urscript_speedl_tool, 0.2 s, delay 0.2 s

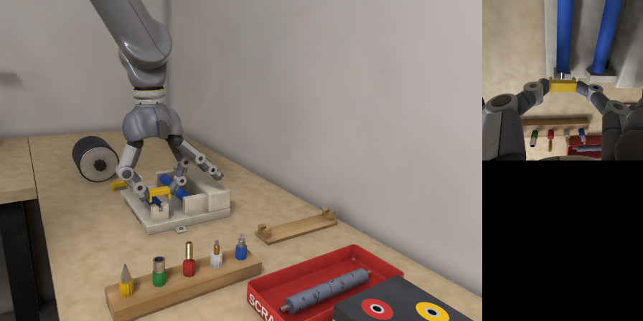R -159 278 679, 6 100 3, 85 -7 53, 38, tips 0 -32 175, 30 124 157, 0 29 177, -30 124 158. Base. Camera 1175, 1 30 96, 100 -5 0

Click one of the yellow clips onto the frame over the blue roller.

speedl(in_tool([0.000, -0.001, 0.010, 0.00, 0.00, -0.02]), a=5)
rq_move(217)
set_thumb([0.000, 0.000, 0.000])
set_index([0.000, 0.000, 0.000])
set_middle([0.000, 0.000, 0.000])
set_ring([0.000, 0.000, 0.000])
set_base([0.000, 0.000, 0.00])
